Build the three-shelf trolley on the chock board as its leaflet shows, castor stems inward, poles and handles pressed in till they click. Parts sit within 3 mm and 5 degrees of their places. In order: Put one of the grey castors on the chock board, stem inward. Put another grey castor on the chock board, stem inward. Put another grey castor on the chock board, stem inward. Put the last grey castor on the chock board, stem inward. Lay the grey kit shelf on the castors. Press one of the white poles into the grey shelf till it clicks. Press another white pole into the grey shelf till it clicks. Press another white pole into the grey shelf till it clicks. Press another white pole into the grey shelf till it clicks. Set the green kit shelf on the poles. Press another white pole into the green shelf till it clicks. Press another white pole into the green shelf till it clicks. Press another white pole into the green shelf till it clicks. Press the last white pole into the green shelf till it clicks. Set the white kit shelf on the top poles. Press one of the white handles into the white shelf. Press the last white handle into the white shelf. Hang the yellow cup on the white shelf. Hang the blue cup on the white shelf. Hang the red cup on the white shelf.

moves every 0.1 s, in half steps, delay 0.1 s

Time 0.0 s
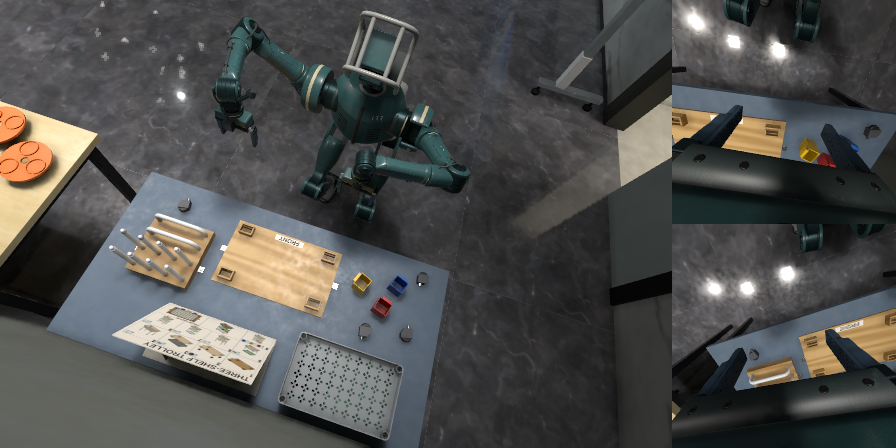C565 R438749440500600500592500461110e443705514 L543772400500600500593500463110e617728399

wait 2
R498498504
R496494507498502499500
R493492512495502497500
R491490518493502496500
R488486523492502494500e495506531
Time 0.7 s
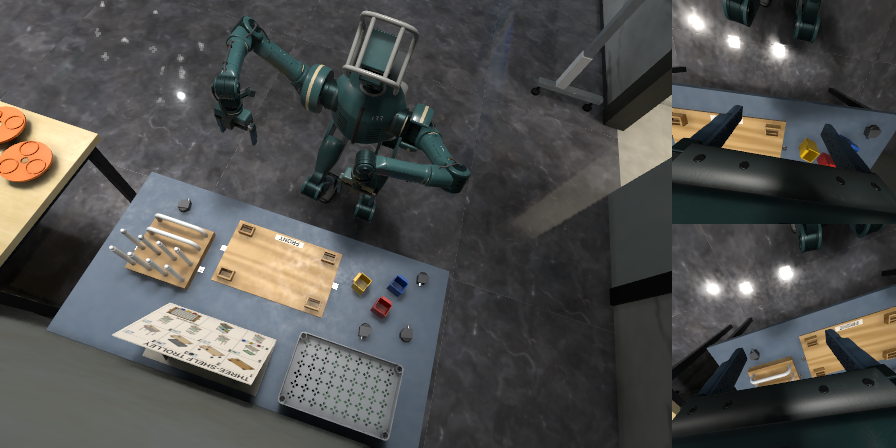C565 R437748442501600498592498460110e442706517 L543772400500600500593500462110e617728399

R486484526492502494500e496508537
R486484531490502493500e494514540
R485484533489502492500e492520545
R486484535485502490500e490526549
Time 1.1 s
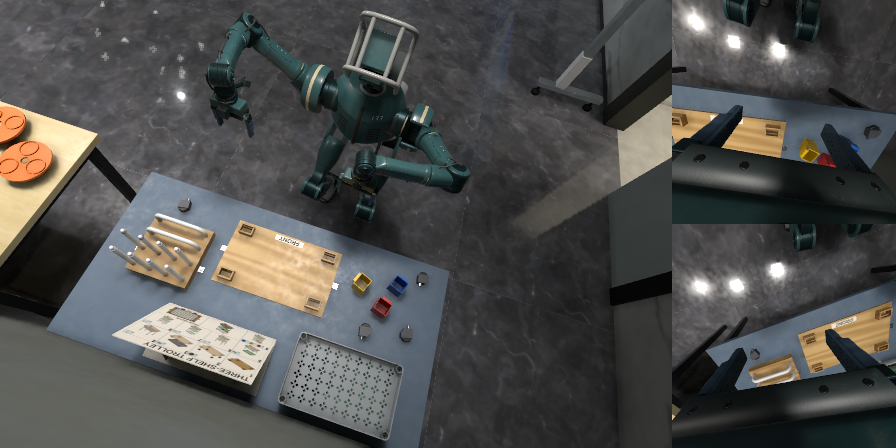C565 R434744448507599491590490459110e440709526 L543772400500600500593500463110e617728399

R486484538484500487500e489532551
R490486540482500486500e488538552
R493490539482498486500e487542550
R496492537481494485500e486550547
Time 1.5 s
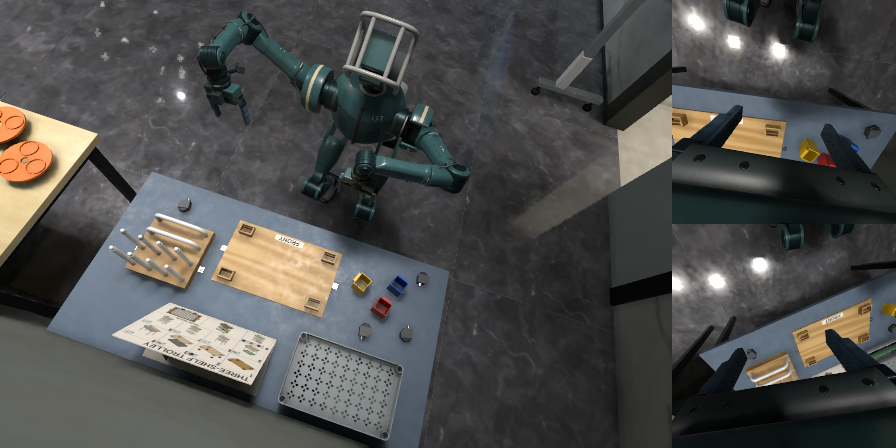C565 R432741456516596478589476461110e438717537 L543772400500600500593500462110e617728399

R498494533479492484500e485556542
R503496529477490483500e484562534
R509498525475486482500e483568527
R515500519475482482500e482572517
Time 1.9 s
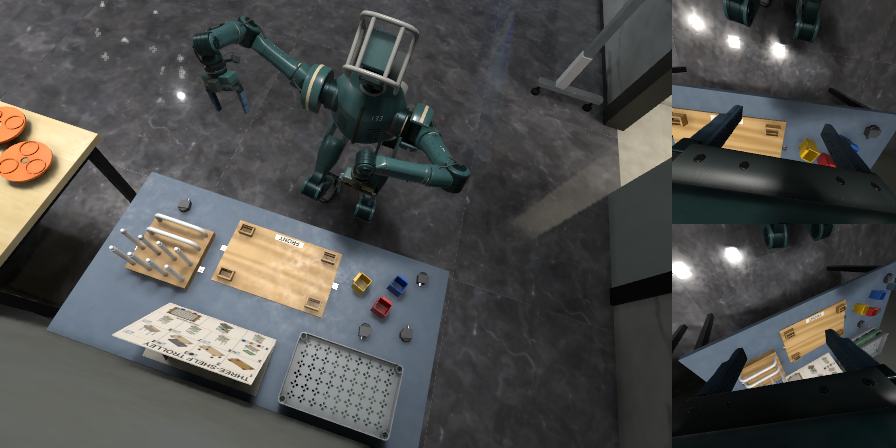C565 R432740463529588464587460472110e434731545 L543772400500600500593500462110e617728399

R520498513474478484500e479574505
R527496505474476484500e479572493
R534494500474472486500e478570482
R540492494474468489500e479566471
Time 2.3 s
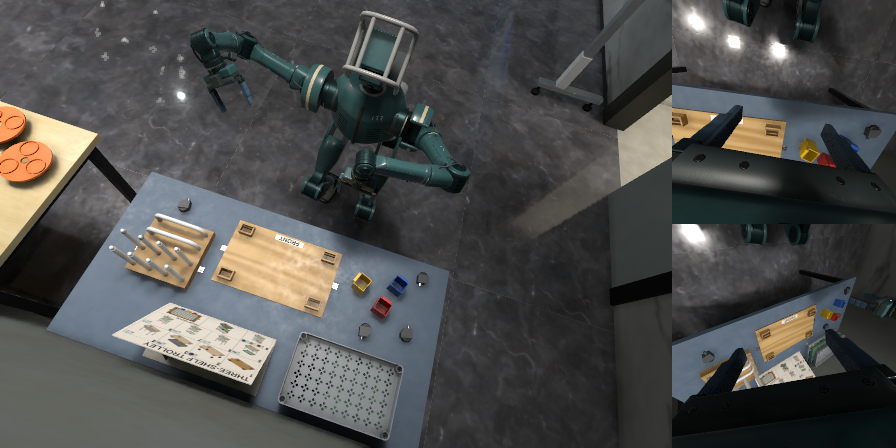C565 R437739465547575454584446496110e430748544 L543772400500600500593500462110e617728399

R544494485476468490500e482560461
R549504472482470486500e480554448 Le502500501
R549522451498480478500e481544442
R543540437513492475500e486532445
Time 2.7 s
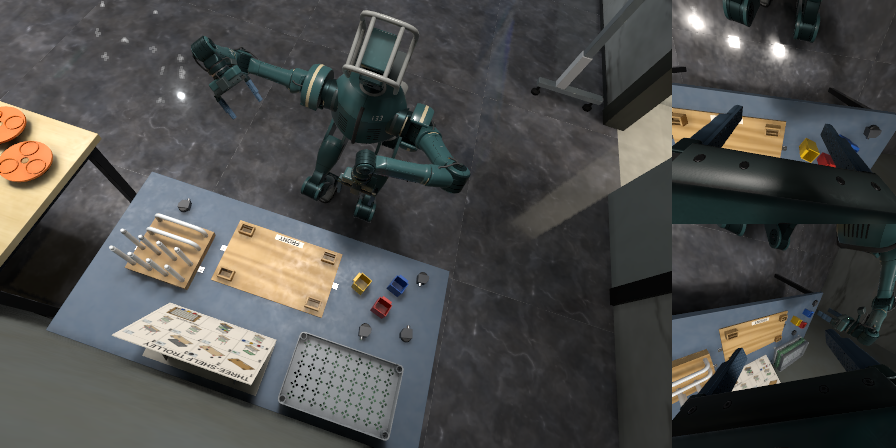C565 R447739460564563455576440524110e425759534 L543772400500600500593500462110e617728399

R540552433524498476500e490520451
R543552437526500480500e492516451
R542548443525500486500e494512452
R538544450523498494500e495502450
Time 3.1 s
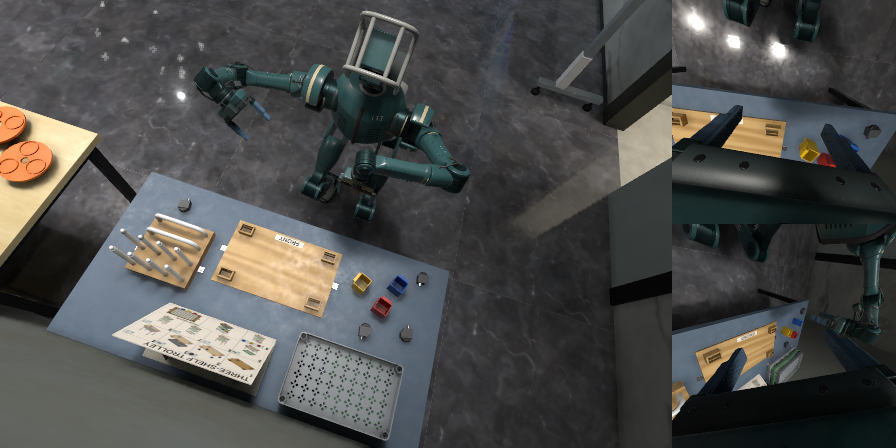C565 R457750446574558468565425513110e424763522 L543772400500600500593500462110e617727399

R532536456521496502500e496492448
R530528461519496510500e498486444
R528524465518496517500e499474447
R523522469516496520500e500470453
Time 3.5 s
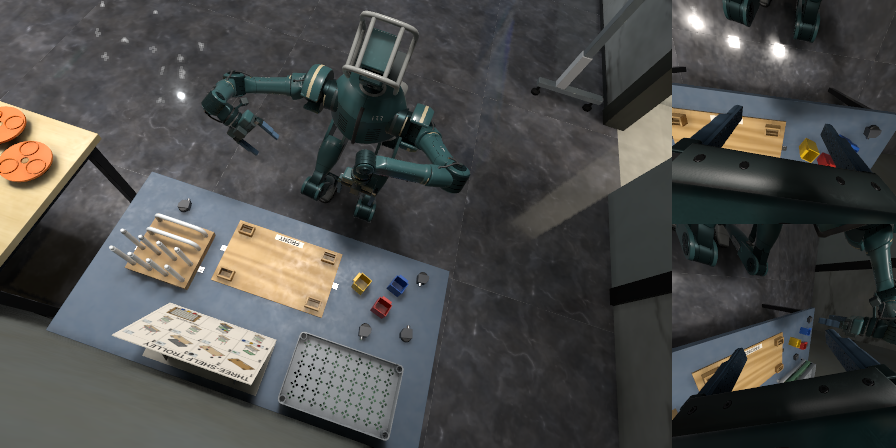C565 R464757437573566480567426503110e423760511 L543772400500600500593500462110e617728399

R520518472516498522500e504468454 Le500500500
R518514475515500524500e506466460
R514512478512500524500e507464461
R509512480512500524500e508462468
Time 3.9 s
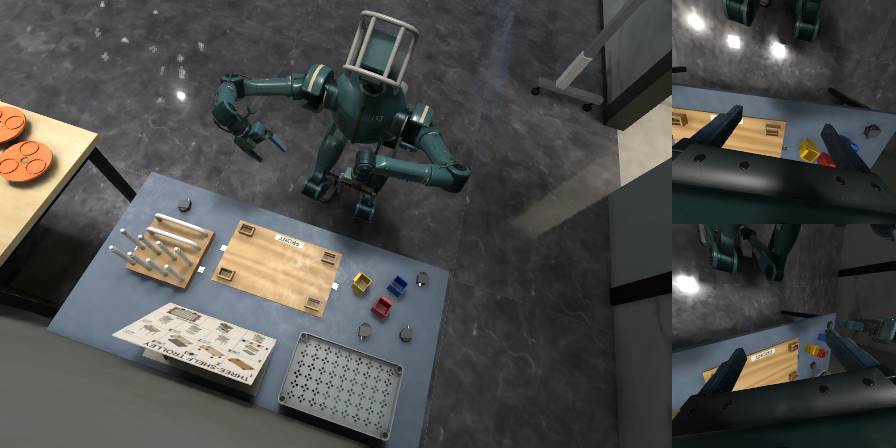C565 R468761431561579489579439496110e424752501 L543772400500600500593500462110e617727399

R505510482510502524500e509460475
R502506488509502521500e510460478
R498504490509504521500e510462481
R497504489508504520500e510468481
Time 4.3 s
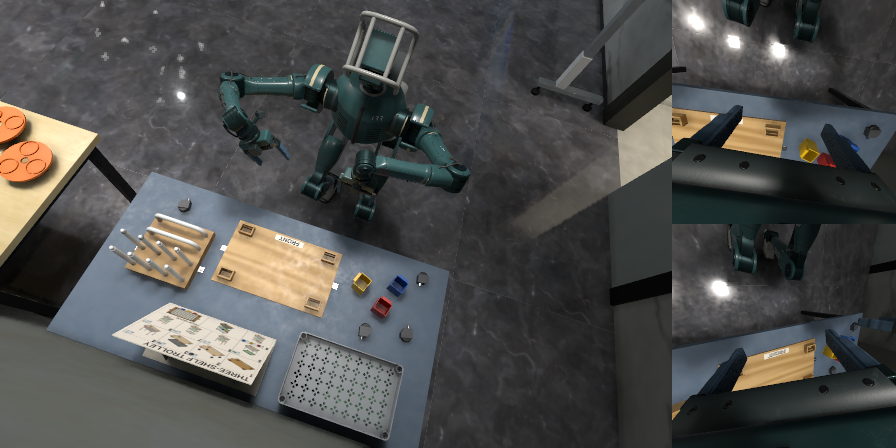C565 R469763427546589496588454491110e426744496 L543772400500600500593500462110e617728399

R496502491504504518500e509472487
R494500494503504515500e508474489
R496500495504504514500e507480490
R496500495503502511500
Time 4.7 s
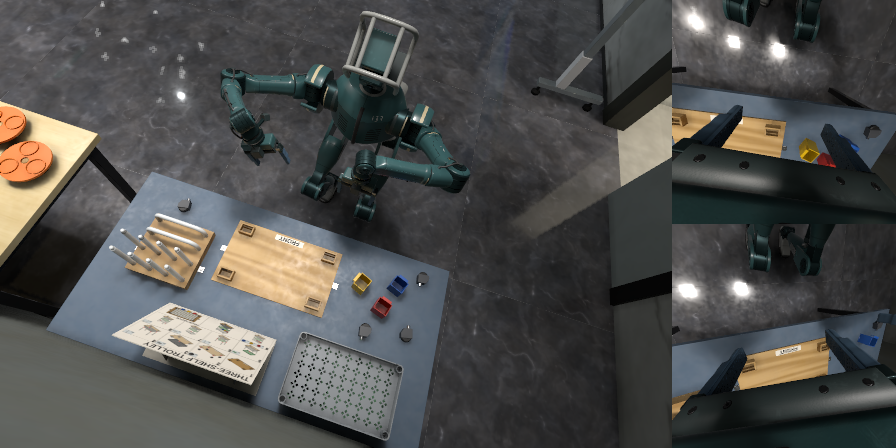C565 R468763426534594498593466486110e428739494 L543771400500600500593500462110e617727399

R496500498
R498500499501500503500e502490501
hold
hold
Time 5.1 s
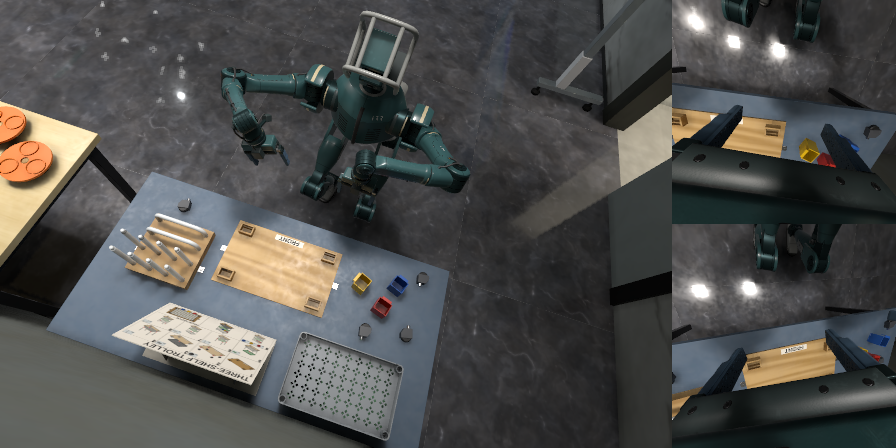C565 R467763425530595499594470485110e429737493 L543772400500600500593500462110e617727399

R500500500
hold
hold
B506499501
B517498503
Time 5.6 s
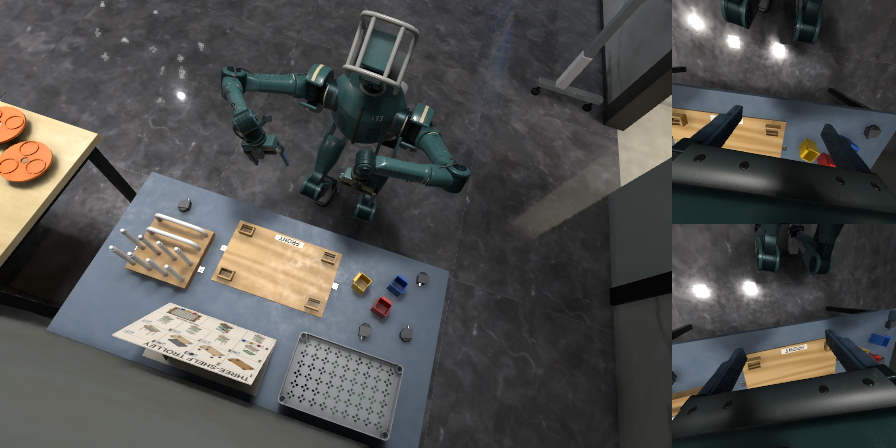C565 R467763425530595499594470485110e428737492 L543772400500600500593500463110e617727398

B530497506
B542496508
B551495510
B558495511
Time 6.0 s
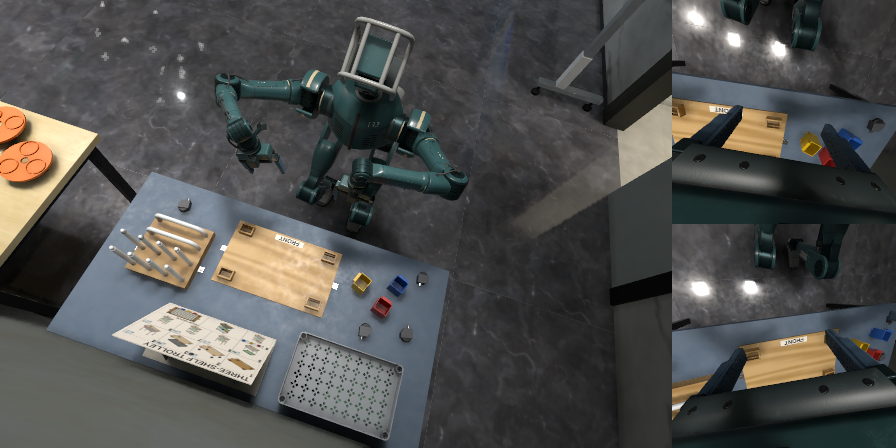C565 R462763411530595499595470487110e421737475 L538771387500600500593500464110e611727385

B562495512
B564494513
B563494513
B561494512
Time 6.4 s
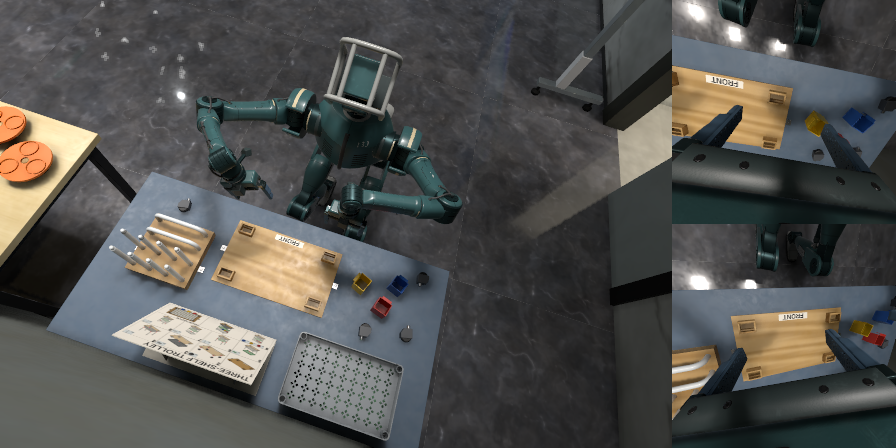C565 R453763383530595501595470490110e409737445 L530772362500600500595500468110e603727363

B556495511
B548495510
B538496508
B527497505
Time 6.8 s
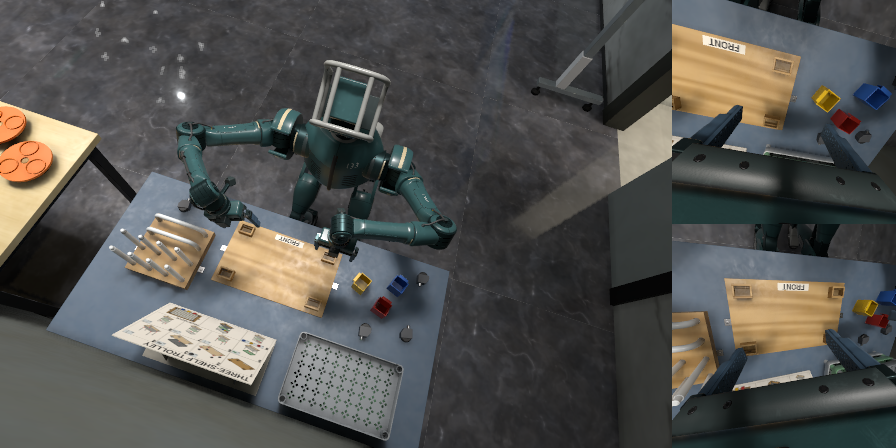C565 R446763359530595502595470493110e401737421 L524772341500600500596500471110e597727345

B515499503
hold
R501498503
hold
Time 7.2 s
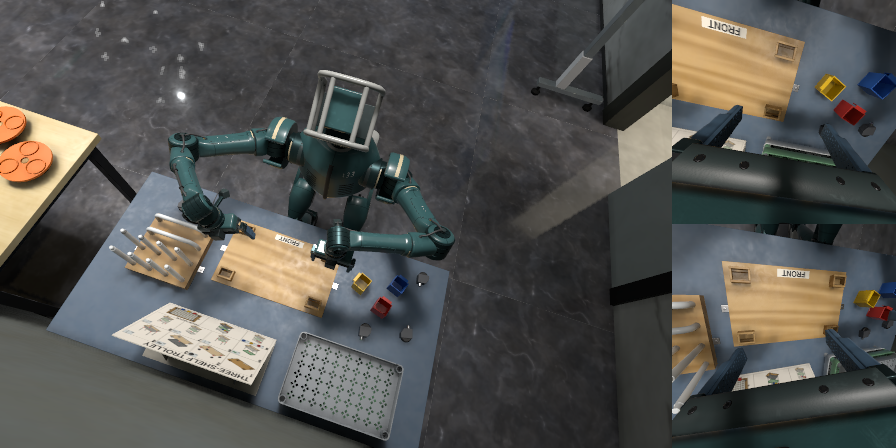C565 R444763353530595502595470494110e400737417 L523772336500600500596500472110e596727342

hold
hold
L505506496500490500460
L510512490497476501500
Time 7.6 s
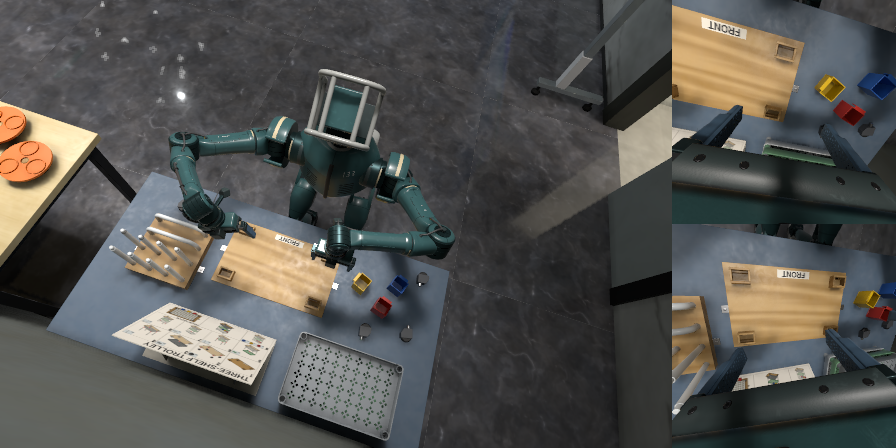C565 R444763354530595502595470494110e400737417 L523772336500600500596500472109e596728342

L518522480497456501500
L523530474496442503500
L529536470495432502500
L530538469494426503500e532506508
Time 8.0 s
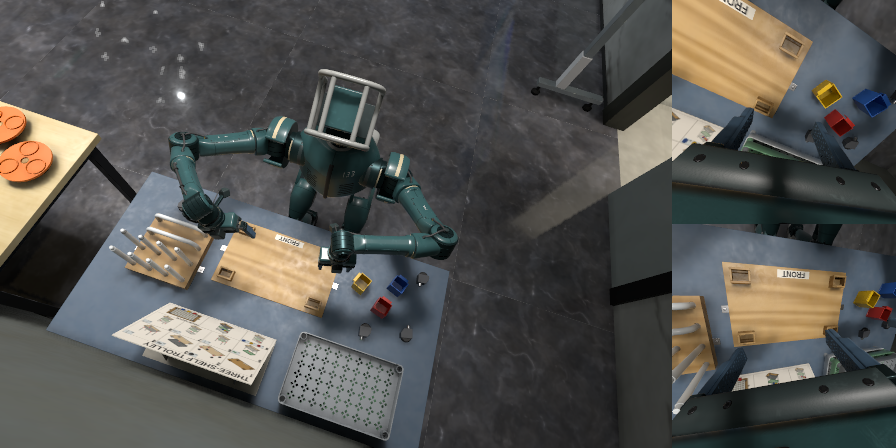C565 R444763354530595502595470494110e400737417 L527777331499600497600501508073e601730343

L531538467495424504500e531504510
L532536465494422506500
L531538467494422506500
L531538467494424506500
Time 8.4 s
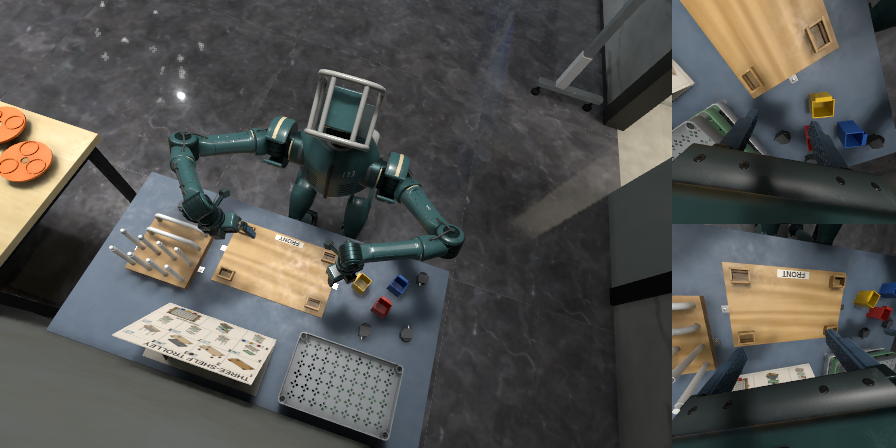C565 R444763354530595502595470494110e400737417 L534785324498600493579506561070e608732344

L531538467495424509500
L531538467495424509500
L531538467495424509500
L531538467494424511500e523512508
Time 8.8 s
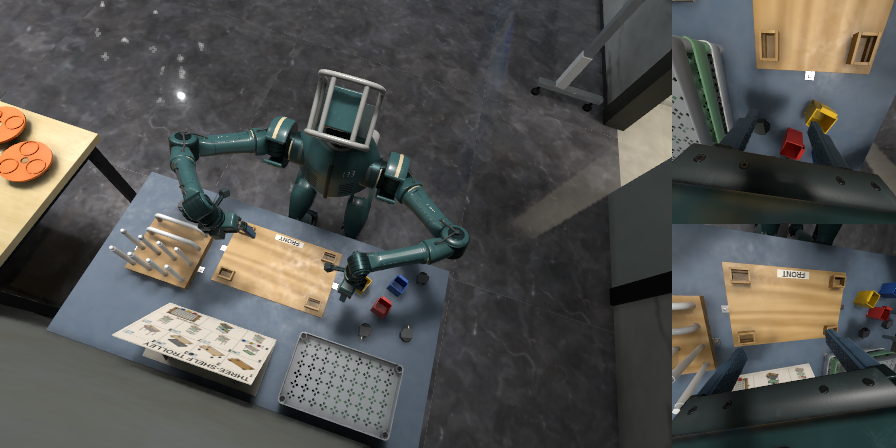C565 R444763354530595502595470494110e400737417 L541794317498599488533511594070e613736345

L531538467494424511500e520508509
L531538467495424513500
L531538467495424513500
L531538467497424514500
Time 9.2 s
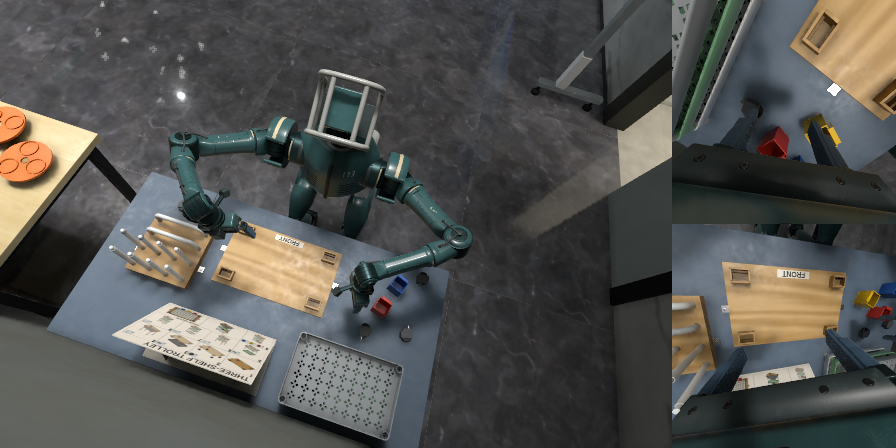C565 R444763354530595502595470494110e400737417 L548802309497599484476515596070e618739347

L530538466496424516500
L531538467496426516500
L531538467496426516500
L531538467496426516500e512516504
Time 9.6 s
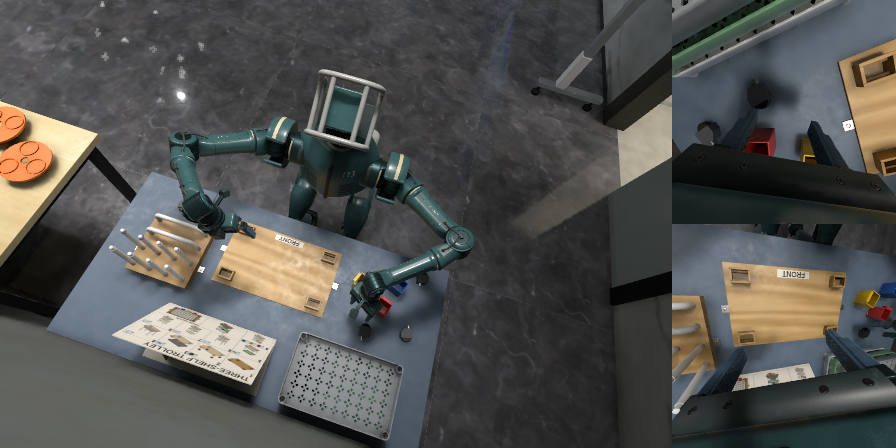C565 R444763354530595502595470494110e400737417 L554811302497598479427512567070e621744348

L529536468498430517500e512510507
L526530473498438517500
L518522480498454512500
L512514486498470508500
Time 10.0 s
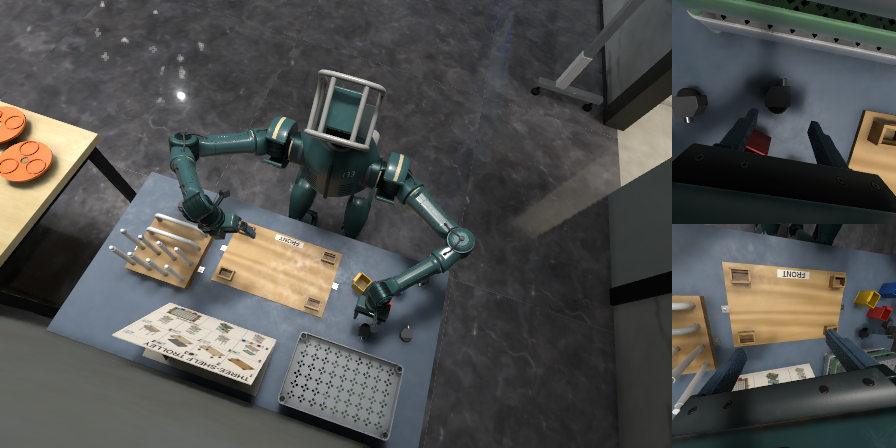C565 R444763353530595502595470494110e400737417 L560818296496597476403502524070e623747349

L506508492498484504500
hold
hold
hold
